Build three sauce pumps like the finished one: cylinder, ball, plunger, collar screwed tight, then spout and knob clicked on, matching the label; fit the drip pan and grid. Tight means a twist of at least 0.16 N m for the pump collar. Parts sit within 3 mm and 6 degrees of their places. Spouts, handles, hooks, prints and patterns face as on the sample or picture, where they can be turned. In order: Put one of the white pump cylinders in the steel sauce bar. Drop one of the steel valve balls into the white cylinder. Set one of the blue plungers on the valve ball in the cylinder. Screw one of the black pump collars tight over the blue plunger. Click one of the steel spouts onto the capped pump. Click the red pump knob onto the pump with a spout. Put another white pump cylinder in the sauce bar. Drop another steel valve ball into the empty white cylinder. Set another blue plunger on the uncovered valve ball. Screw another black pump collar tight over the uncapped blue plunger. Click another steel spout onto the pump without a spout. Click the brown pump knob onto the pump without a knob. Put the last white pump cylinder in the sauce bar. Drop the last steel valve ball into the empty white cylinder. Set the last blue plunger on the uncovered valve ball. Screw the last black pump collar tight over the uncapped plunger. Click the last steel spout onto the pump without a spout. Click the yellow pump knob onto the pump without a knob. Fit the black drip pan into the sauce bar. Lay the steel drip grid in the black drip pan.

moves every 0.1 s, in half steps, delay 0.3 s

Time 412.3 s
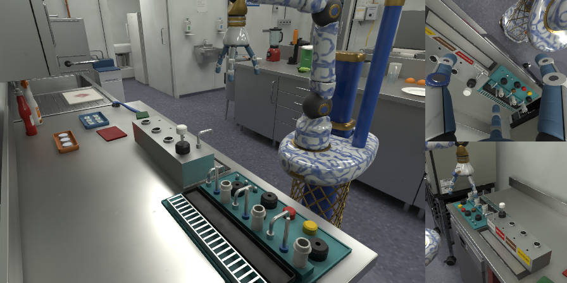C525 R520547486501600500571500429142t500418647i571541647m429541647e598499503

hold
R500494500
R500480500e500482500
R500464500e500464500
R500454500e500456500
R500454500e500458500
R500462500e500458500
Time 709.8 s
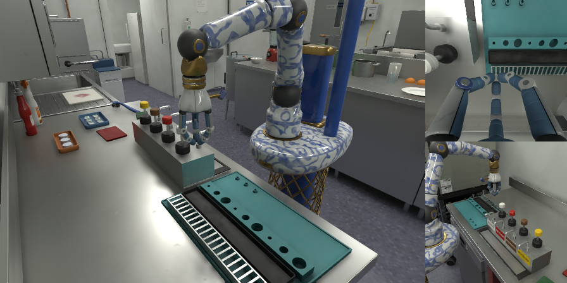C525 R491581415500600501508501400006t500489646i510506646m491506646e557501460

R548550418e514536454
R543562423
R538574431
R529586447
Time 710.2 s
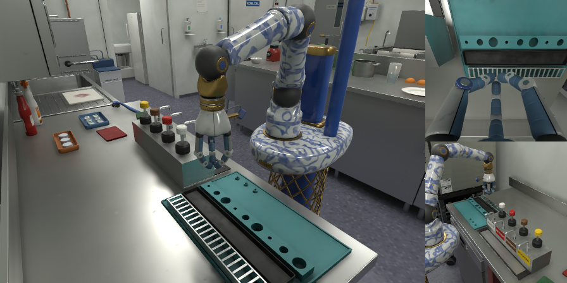C525 R503590396500600501508501400006t500489646i510506646m491506646e560508450

R521592463
R510578480
R502554494
R500526500
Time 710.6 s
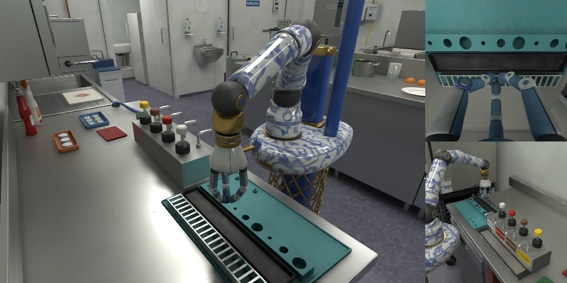C525 R510609384500600501508501400006t500489646i510506646m491506646e560518441

R499508502
hold
hold
hold
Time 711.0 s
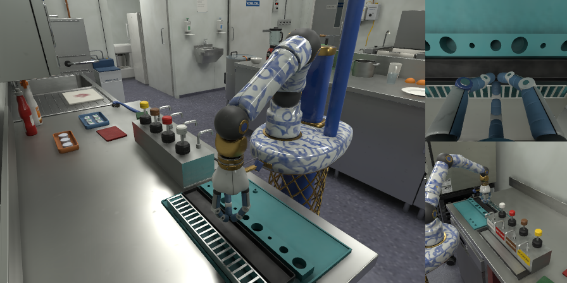C525 R510616383500600500508500400006t500489646i510506646m491506646e560520439

R498500499 B499500500
R494500498 B498501500
R488498497 B495503500
R483498495 B492504500
R481498495 B490505500
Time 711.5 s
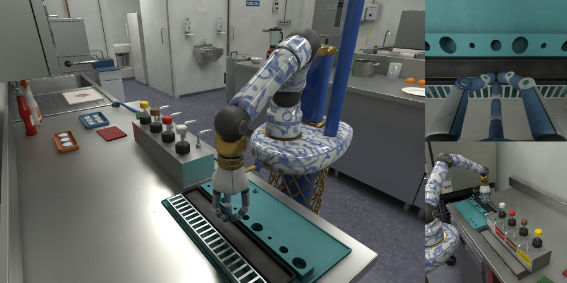C525 R510616383500600500508500400006t500489646i510506646m491506646e560521439

R476500495 B489506500
R472500493e487518490 B488507500
R473500492 B487507500
R472500493 B487507500
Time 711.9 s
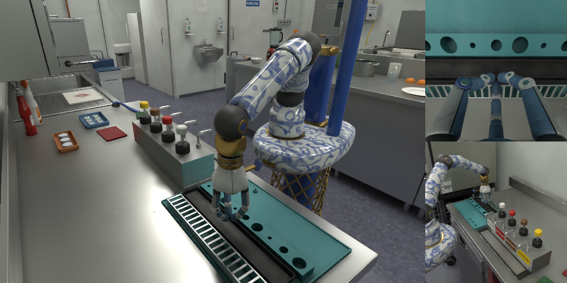C525 R510616383500600500508500400006t500489646i510506646m491506646e561523439

R472498493 B488507500
R477500493 B489506500
R481500495 B491505500
R484498496 B493504500
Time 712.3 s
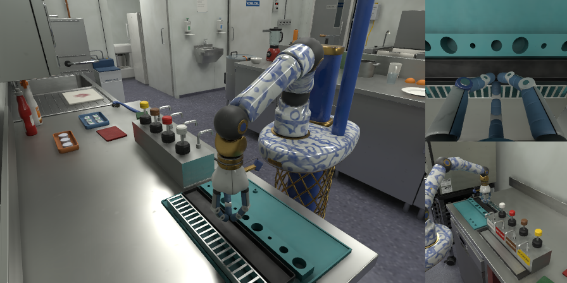C525 R510616383500600500508500400006t500489646i510506646m491506646e563527439

R488500497 B495503500
R494500498
hold
hold
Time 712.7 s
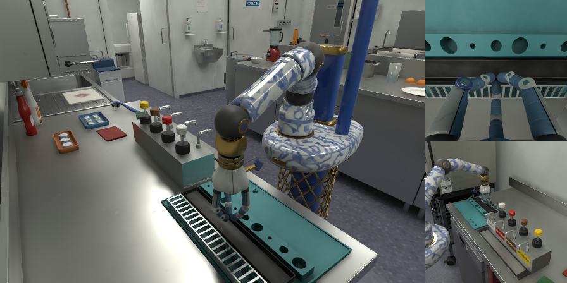C525 R511616383500600500508500400006t500489646i510506646m491506646e564529440

hold
hold
R499516502
R497534501
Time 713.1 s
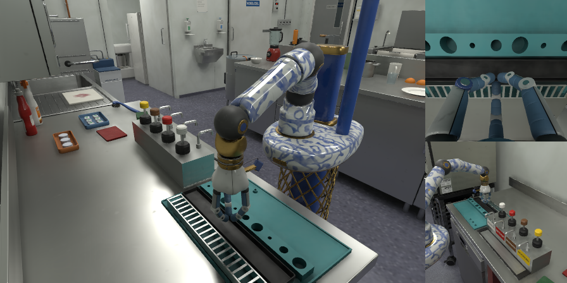C525 R511616383500600500508500400006t500489646i510506646m491506646e564529440

R497540501
R499536502
R496526499
R491514494
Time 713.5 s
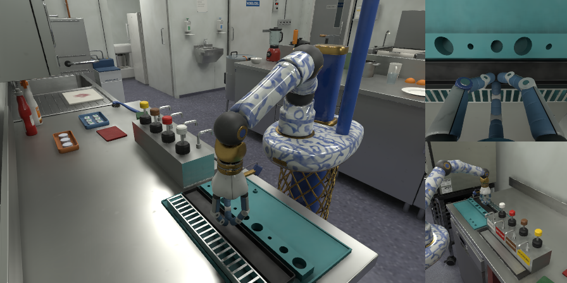C525 R510622383500600500508500400006t500489646i510506646m491506646e563532439

R486506492
R484504492
R484502492m495503503
R486502492m494503503
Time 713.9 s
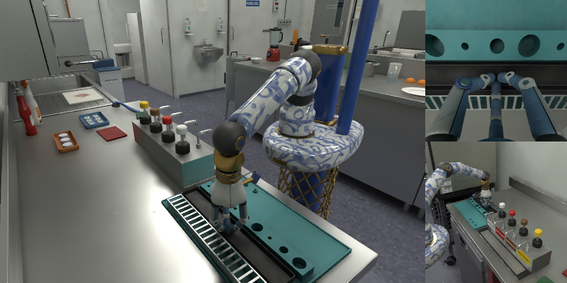C525 R509626382500600500509500400003t500489646i510506646m494504644e561535438

R490502494m492504504
Rm490505505
Rm489506506
Rm488507506
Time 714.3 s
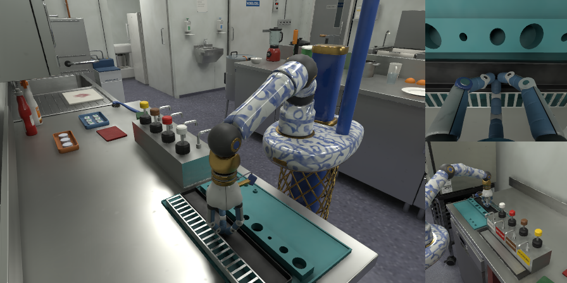C525 R507626380500600500509500400002t500489646i510506647m496502643e559537437

R496502500t500497500i502501500m484509506
R499492502502502494500i503502500m482511506
R506480507506502490500t500497500m480511506
R516478513510500487500i502501500m482510505
R529482518510498485500m487507503
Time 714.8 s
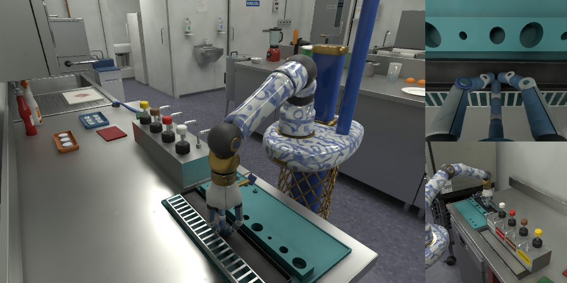C525 R507625381501600501508500400008t500487646i511507646m492505645e558537438

R529486518508500486500m498501500
R522490515506500490500m508495497
R512496509m511494497
hold
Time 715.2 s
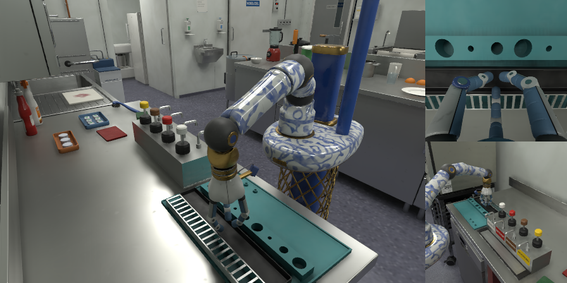C525 R512621384511599507508506401023t500485646i513508647m475514650e557536438

Rm505497499
hold
hold
hold
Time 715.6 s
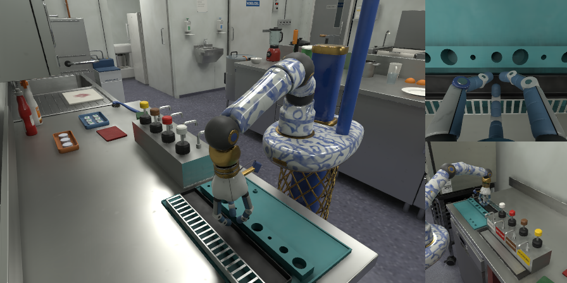C525 R514620385513599509509508401015t500485646i513508647m486508647e557536439

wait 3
R500510504
R502518507500502500500
R502520505
R500516500
R500516500
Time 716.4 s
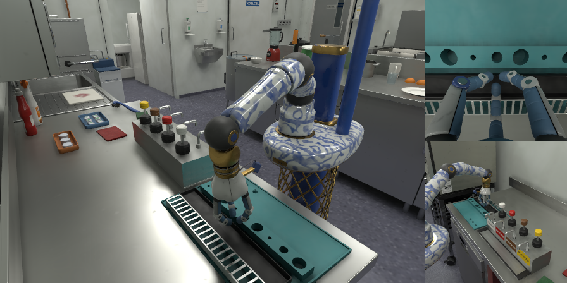C525 R514622386513599509509508401014t500485646i513508647m487507647e558536438

R500514500
hold
hold
Rt500503500i498499500m502499500
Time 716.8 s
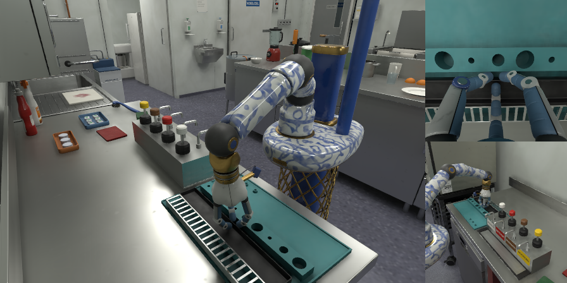C525 R514626386513599509508508401014t500485647i513507647m487507647e557537438

Rt500505500i496498500m504498500
hold
R500502500t500506500i495498500m503498501
Rt500506500i495497500m499501501
Rt500507499i494497499
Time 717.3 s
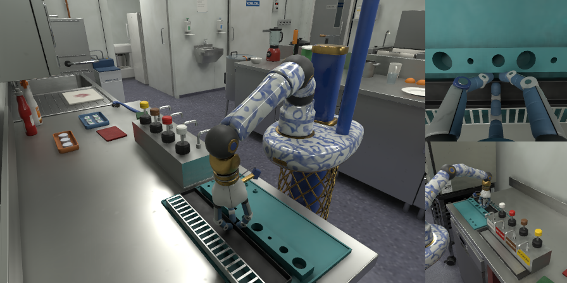C525 R514626386513599509508508401009t500487647i512507647m490505646e557537438

Rt500507499i493497499m499501500
Rt500507496i492497496m506496497
Rt500515491i483492488m516491490
Rt500521486i475487480m525486482
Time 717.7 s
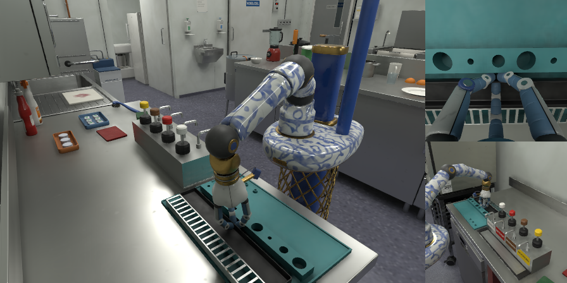C525 R514626386513599509508508401004t500490648i509504648m491505646e557537438

Rt500522485i475487479m526485480
hold
Rt500516491i482491487m519489488
Rt500515491i483491488m518489488
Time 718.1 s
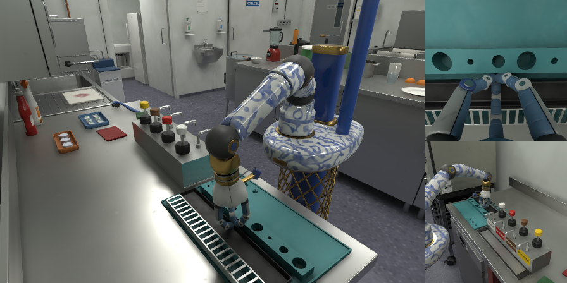C525 R514626386513599509508508401000t500493647i506502646m492505645e557537438

hold
R500498500
R500486500499500504500
R502470501494500509500e526470504
R501456503491500512500t500517490i481491486m520488487
R501448503490500515500t500518489i479489484m523487484
R501452503492498514500t500517490i481490486m521487485
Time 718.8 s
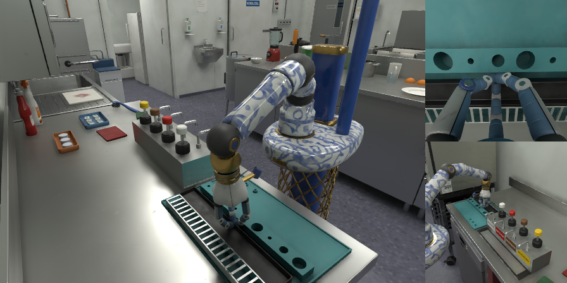C525 R514623386510599507507506400000t500493647i506502646m492505646e560534438

R502464501496498511500t500518489i479489484m523486483
R500482500498500506500t500520487i477488482m525485481
Rt500521486i476488480m526484479
R500498500m526484480
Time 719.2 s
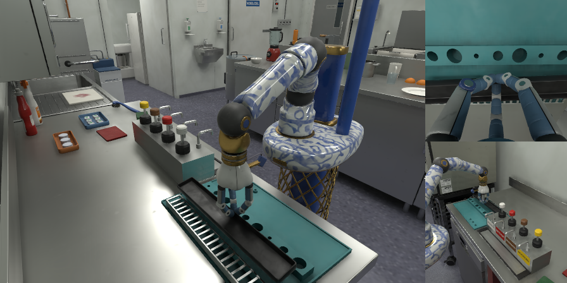C525 R514614386501600501508500400000t500493646i506502646m492505646e566525442

hold
hold
hold
R520500514
